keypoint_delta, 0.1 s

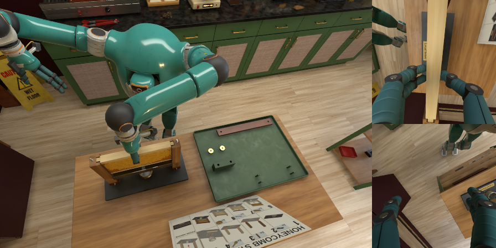R -513 536 491, 0 100 0, 98 0 -18, 126, tips 0 -75 146, 12 74 147, -12 74 147. L -144 610 255, -2 100 3, 27 4 -96, 25, tips 0 20 146, 12 -22 147, -12 -22 147. Base. Camera 1742, 5 85 53, 100 -6 0

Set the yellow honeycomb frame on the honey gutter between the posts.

R500499501500500499500500499i500500500m500500500 L500500500505501484496499518t500513500i500489500m500489500 B500500500
